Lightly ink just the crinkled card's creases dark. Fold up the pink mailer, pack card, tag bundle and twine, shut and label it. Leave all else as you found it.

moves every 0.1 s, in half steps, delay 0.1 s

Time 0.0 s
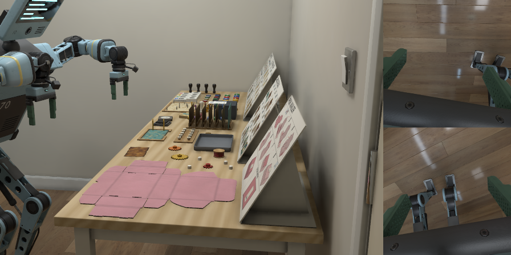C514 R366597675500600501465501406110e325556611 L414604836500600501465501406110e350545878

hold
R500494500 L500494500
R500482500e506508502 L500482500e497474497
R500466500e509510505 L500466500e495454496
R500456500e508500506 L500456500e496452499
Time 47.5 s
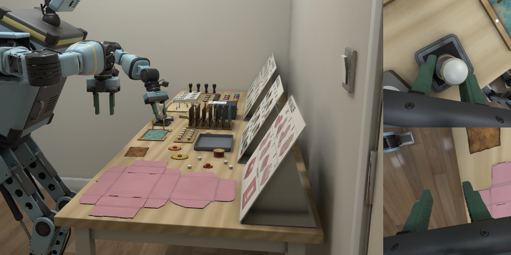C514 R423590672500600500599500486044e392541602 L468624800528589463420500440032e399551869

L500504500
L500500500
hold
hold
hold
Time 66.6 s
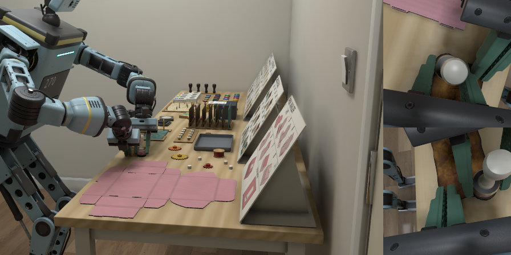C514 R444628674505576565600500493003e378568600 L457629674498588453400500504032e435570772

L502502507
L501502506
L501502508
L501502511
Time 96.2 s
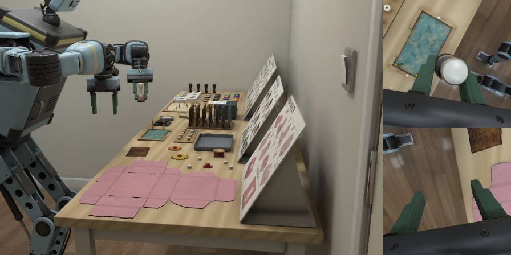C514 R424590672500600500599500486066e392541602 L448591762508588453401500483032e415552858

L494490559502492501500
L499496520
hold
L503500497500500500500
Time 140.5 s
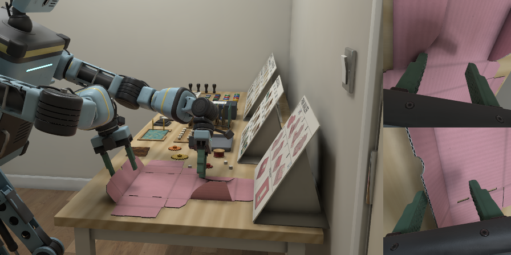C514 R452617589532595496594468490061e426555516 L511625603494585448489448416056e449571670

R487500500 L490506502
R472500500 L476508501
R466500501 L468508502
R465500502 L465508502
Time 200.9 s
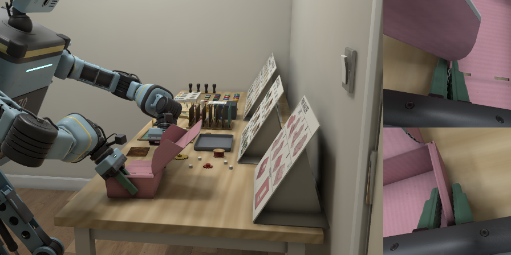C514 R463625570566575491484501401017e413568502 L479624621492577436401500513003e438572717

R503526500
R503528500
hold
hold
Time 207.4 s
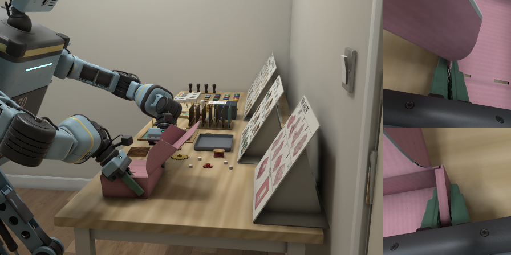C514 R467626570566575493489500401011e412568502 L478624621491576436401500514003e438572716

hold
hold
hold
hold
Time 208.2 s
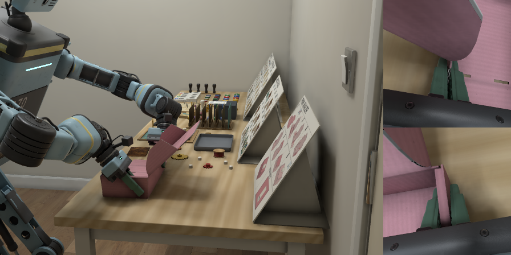C514 R467626570565575493489500401011e412568502 L478624621491576436401500514003e438572716

hold
hold
R500528500501494496490
hold
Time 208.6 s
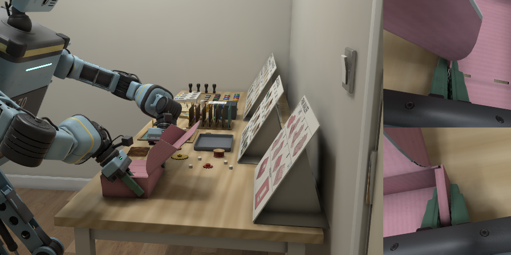C514 R467626570565575493490500401011e412568502 L478624621491577436401500514003e438572716

hold
hold
R502528501501494496500
hold
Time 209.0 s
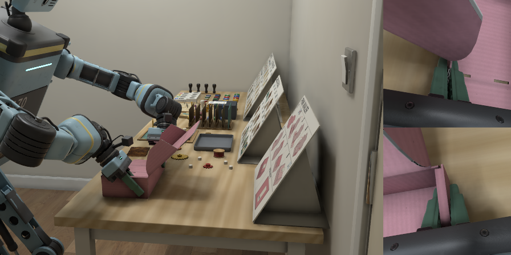C514 R467626570565575493490500401010e412568502 L478624621491577436401500514003e438572716

hold
hold
R503502500500500500500
hold
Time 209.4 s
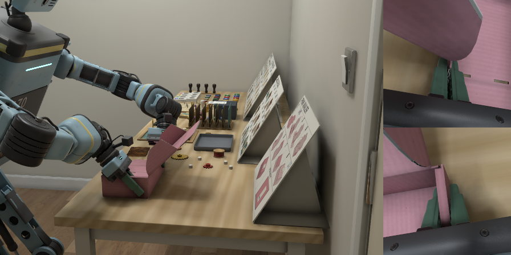C514 R467626570565576492489499401010e412568502 L478624621491577436401500514003e438572716

hold
hold
hold
R500500500500500500500
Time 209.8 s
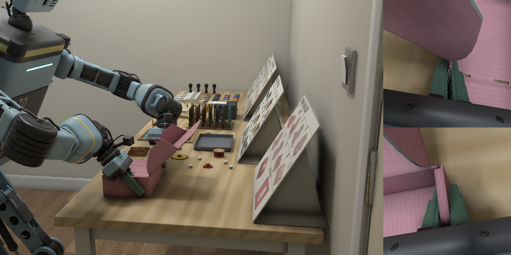C514 R467626570565576492489499401009e412568502 L478624621491576436401500514003e438572717

hold
hold
hold
R500500500500498500510
hold
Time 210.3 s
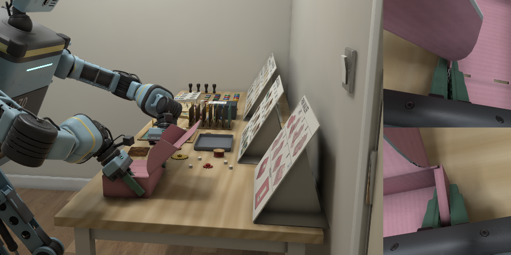C514 R467626570564576492488499401009e412568502 L478624621491576436401500514003e438572717

hold
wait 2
R500504500500500500492
hold
hold
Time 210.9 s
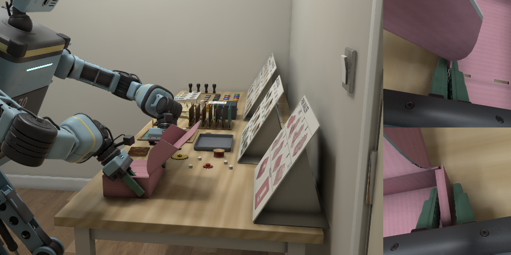C514 R467626570564576492489499401011e412568502 L478624621491576436401500514003e438572716

hold
hold
R502502501501494493497
R502500501500490487500
R502504501500488487497
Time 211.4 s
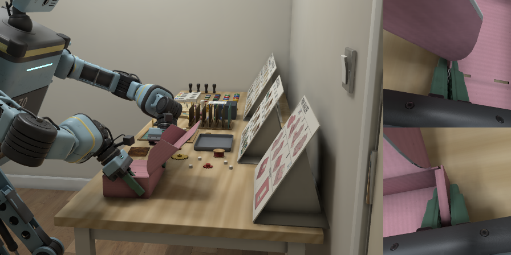C514 R468626570565576493489499401010e412568502 L478624621491576436401500514003e438572717

R502510501
R502518501
R502522501
R502528501
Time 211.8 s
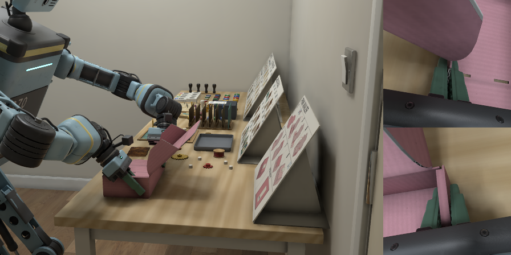C514 R468626570567574494492499400011e412568502 L478624621491577436401500514003e438572717

R502532501502494494500
R500536500
R500538500
hold
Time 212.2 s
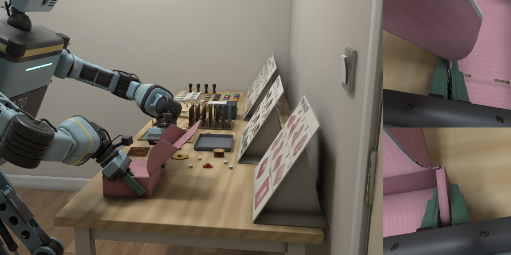C514 R468626570568573494491500400011e411569501 L478624621491577436401500514003e438572716

hold
R500528500502494494513
R499520502
R498510499
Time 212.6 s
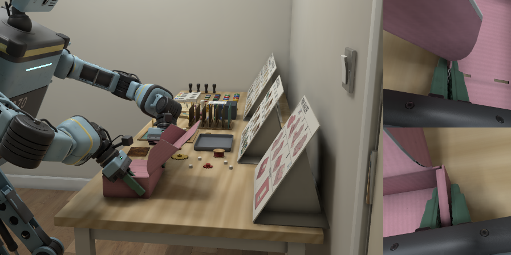C514 R468626571567574495492500400020e411569501 L478624621491576436401500514003e438572717

R498500496
R497492497
R498488499
R500490500
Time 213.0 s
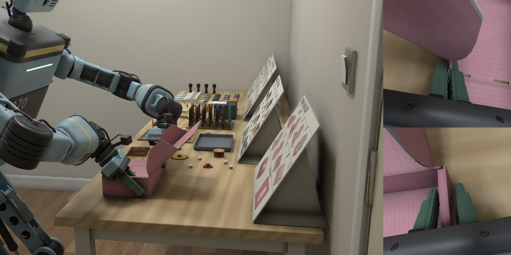C514 R467625570568573496494501400024e410569500 L478624621491576436401500514003e438572716

R503494500
hold
hold
hold
R496504499499504502476
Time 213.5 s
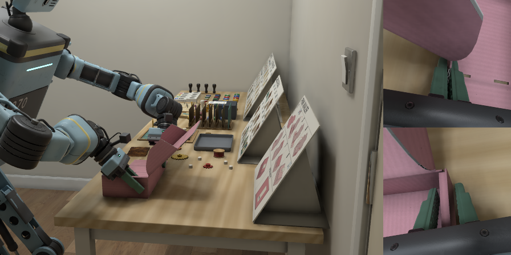C514 R467624570570572496494501400024e410568500 L478624621491576436401500514003e438572716

R492508501499508504500
R490510502501508506500
R489512501499508504500e508502509
R489512504
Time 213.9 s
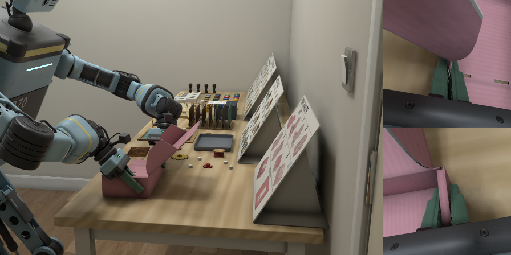C514 R467624570568573491488500401009e412569502 L478624621491576436401500514003e438572716

L503502500500500500527
R493512502502496504500
hold
L500500500
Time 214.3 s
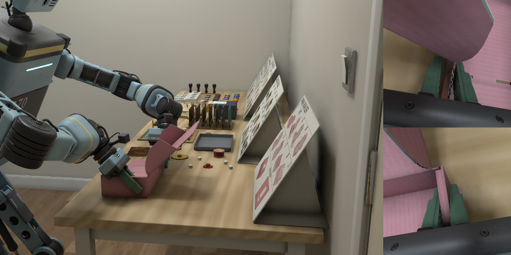C514 R466624570567573491487500401009e412569502 L478624621490576436401499514025e438572716

hold
hold
L502494504
L505464529
L510434554500498500478
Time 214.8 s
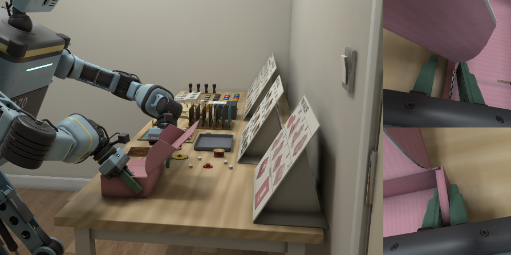C514 R466624570567573491487500401009e412569502 L478623622490576436401500514030e437571718

L514438553499484504500
L515460533500466510500
L517478514499446514500
L515490504499434517500e486484527
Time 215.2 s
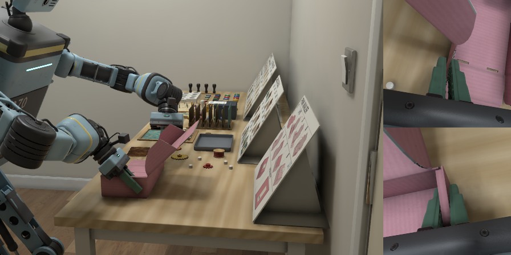C514 R466624570567573491487500401009e412569502 L481612631497576435400497501005e435566725

L514498501498430519500
L516498500498428519500
L514500501498428519500e494512501
L514502501498428519500e498518493
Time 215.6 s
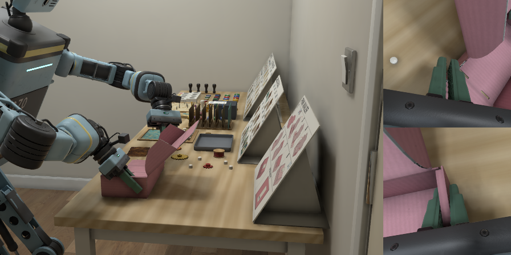C514 R466624570567573491487500401009e412569502 L484610632523577440417482446005e432565730

L513506503498428522500e504518485
L512508502497428520500e509518479
L509522502497442516500
L509540502500460510500
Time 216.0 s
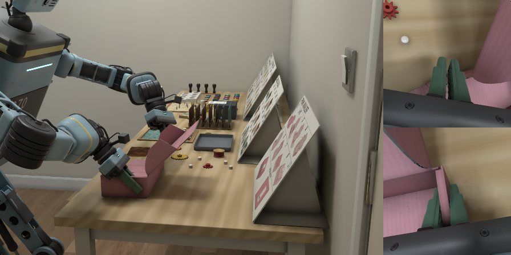C514 R466624570567573491487500401009e412569502 L487612632540580455459472414005e433569726

L496554505500480503500
L478554511500494497500
L459538513501496496500
L441516509507496495500
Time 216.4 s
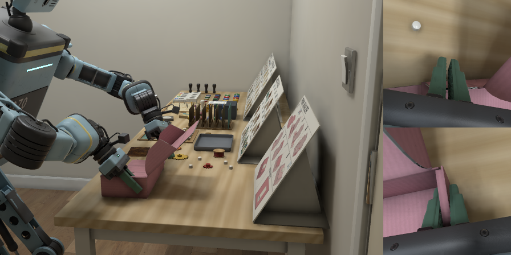C514 R466624570567573491487500401009e412569502 L485621634544581460471471409005e431574725

L433510495513494497500
L438506475517490498500
L453502457520488498500e531526433
L465500444522486498500e543526409
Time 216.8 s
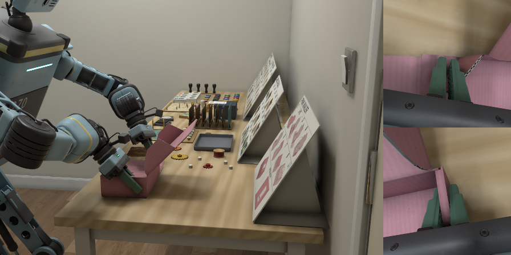C514 R466624570567574492488500401009e412569502 L471624631548583471476481405005e431580720

L485500436524486496500e545524393
L503500433524488496500e542516385
L521498442518490497500
L529496457508494496500
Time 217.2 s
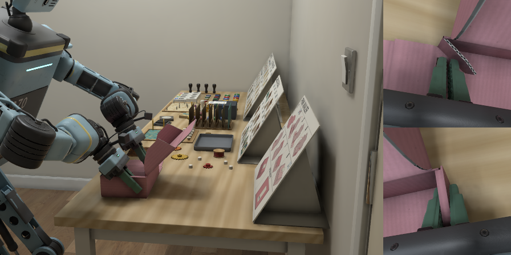C514 R466624570567574492488500401009e412569502 L469624620552584488485496401005e438583702

L507484495
L478464534499502502500
L469448557495504516500
L474438564492508529500e498460576
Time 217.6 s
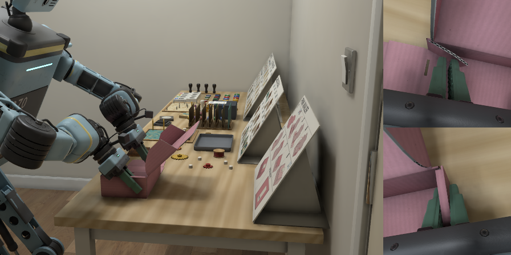C514 R466624570567574491487500401009e412569502 L468618620552585492487499401005e440581702

L456452567499506543500e496460566
L427476572510500552500e494472546
L409494568517498555500e501466534
L404502559520498555500e509452530
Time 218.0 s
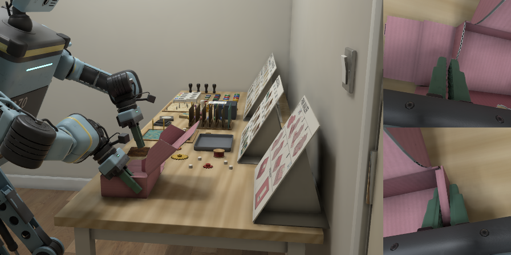C514 R466624570567574491487500401009e412569502 L459610633527596491486494401005e439575712

L409510524514498537500e513462506
L414520482506500518500e513498477
L442518474
L479508488
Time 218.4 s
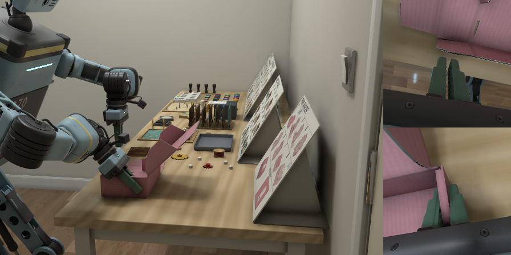C514 R466624570567574491487500401009e412569502 L437612637500600500487500401005e441571711

hold
L500500500
L500502500
L496532499500498500500
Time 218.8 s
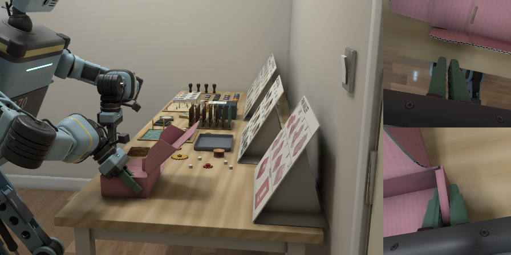C514 R466624570567574491487500401009e412569502 L436613636500600500487500401005e441571711

L493568499
L500574503500498500500
L514560511500498500500
L535536518
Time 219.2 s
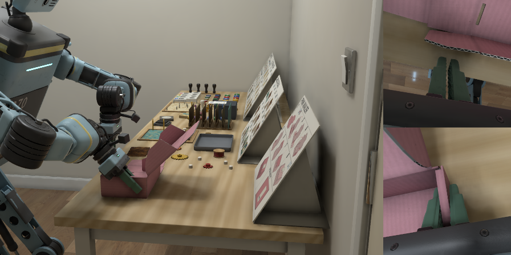C514 R466624570567574491487500401009e412569502 L435624636500600500489500401005e438576712

L553514517
L563502505
L564500487e517486485
L555500467
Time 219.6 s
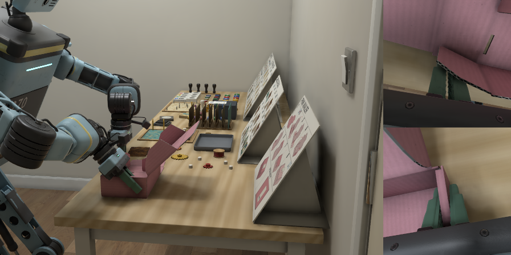C514 R466624570567574491486500401009e412569502 L445629639500600500489500401006e437576715

L544498451
L526498442
L510500436
L490500436
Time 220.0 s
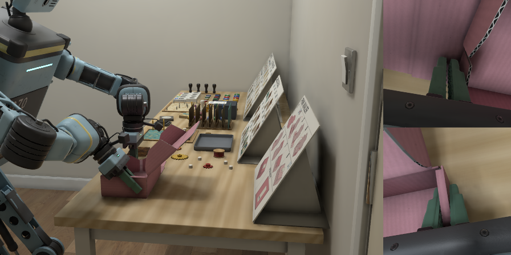C514 R466624570567574491486500401009e412569502 L455629630500600500489500401005e442575705

L474500443
L464500458
L463500473
L496500502e501494506
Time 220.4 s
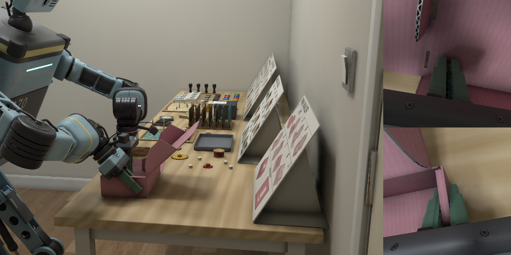C514 R466624570567574491487500401009e412569502 L450629618500600500489500401005e444578694

L537498537
L547488566
L531480579500500500540
L519468579500510500540
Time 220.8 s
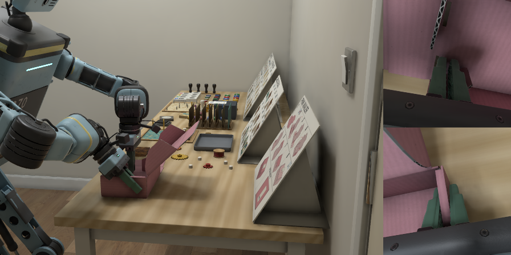C514 R466624570567574491487500401009e412569502 L454628624500600500489500401005e444575700

L511460576500524500540
L512470571500546500538
L514490565500564500500
L515500564502574501500e480470553
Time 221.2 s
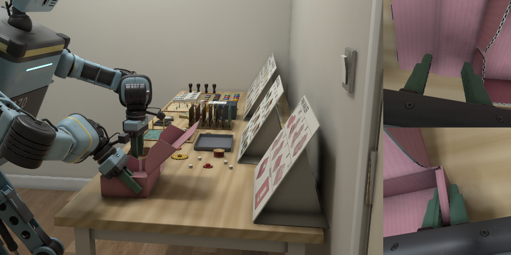C514 R466624570567574491487500401009e412569502 L457620641500600500470500405051e440569715

L515502561502576501500e480468551
L515504555500576500500
L515510548500578500500
L516514538500578500500
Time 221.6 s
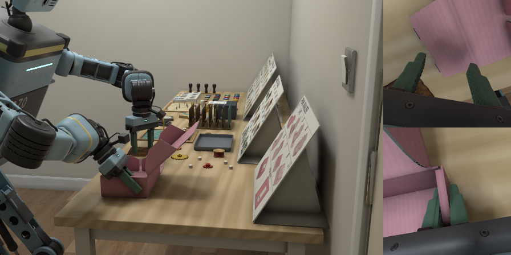C514 R466624570567574491487500401009e412569502 L460621654500600500424500435060e435563726

L515518530500576500500
L514520524501576498500
L514522521501574498500
L510514513500550500500
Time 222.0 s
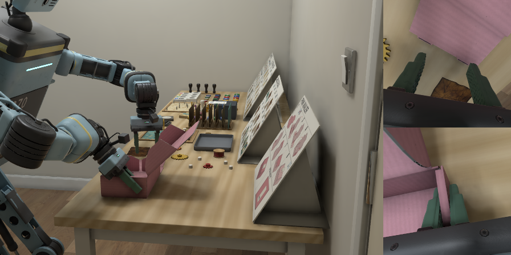C514 R466624570567574491487500401009e412569502 L463624662500600500401500488060e432562731

L505506507500520500500
hold
hold
hold
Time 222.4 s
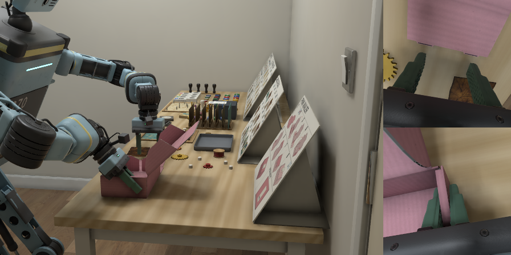C514 R466624570567574491487500401009e412569502 L464626663500600500401500511060e431561732

L500504500
L502508501
L502510501
L502510501
L502510501502502501500
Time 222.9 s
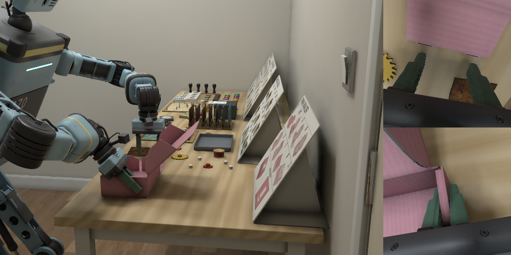C514 R466624570567574491487500401009e412569502 L464627664500600500401500510060e431562732

L502510501
L500510500e503496500
L500510500
L502510501
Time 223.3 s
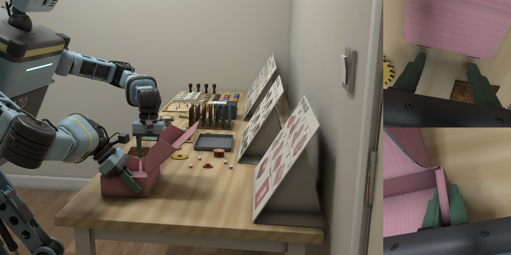C514 R466624570567574491487500401009e412569502 L464630664499600500401499511060e432562731

L502510501
L500510500
L501510498
R500500500500500500500 L500500500
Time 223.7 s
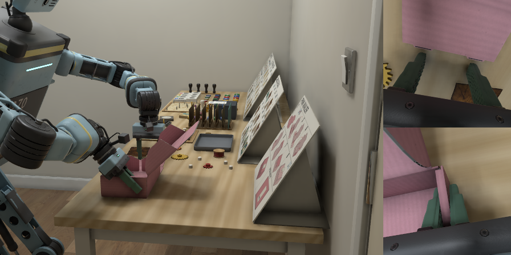C514 R466624570567574491487500401009e412569502 L465631664500600500401500511060e432563731

hold
hold
hold
hold
hold
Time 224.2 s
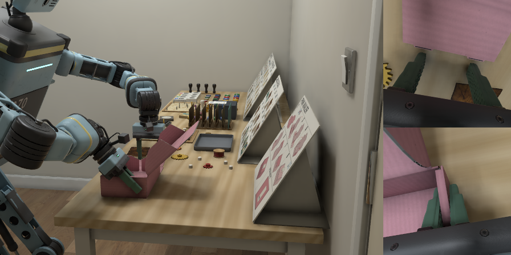C514 R466624570567574491487500401009e412569502 L465631664500600500401500511060e431563731

L499500494
L498500490
L499500489
L500500490498498499500
L501498493
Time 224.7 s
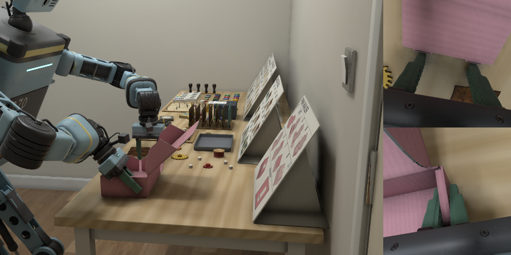C514 R466624570567574491487500401009e412569502 L464631663500600500401499511060e432563730

L499492494
L499486494
L500484497
L500494503
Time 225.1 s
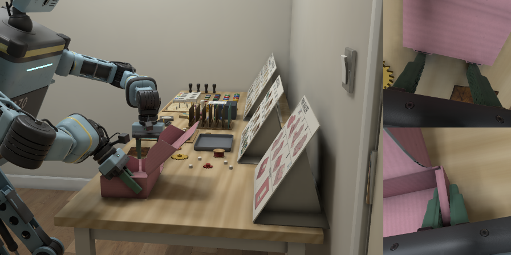C514 R466624570567574491487499401009e412569502 L464630662500600500401500511060e432563730

L501504511
L501512511
L500514503
L498510493
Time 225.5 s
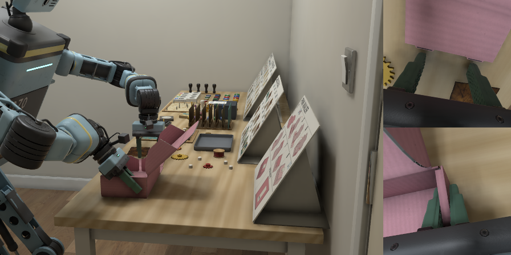C514 R466624570567574491487500401009e412569502 L465630664500600500401500510060e431563731

L497504487
L499498489499500502500
L499490489493498502504
L498474480473488504500
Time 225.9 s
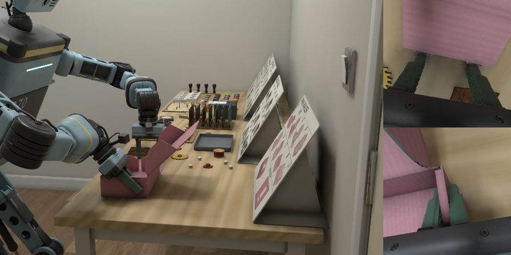C514 R466624570567574491487499401009e412569502 L464631662500600500401500510060e432563730

L494464472454476509500
L492466465450458514500
L492474462455444521506
L489484460460440527500e474502523
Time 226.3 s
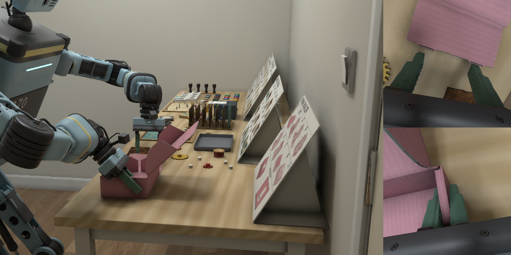C514 R466624569567574491487499401009e411568501 L463624660496597476400494494064e426562737

L491490472467438532496e474500523
L489488476470440535500
L487486474473442537500
L485486470477442541500
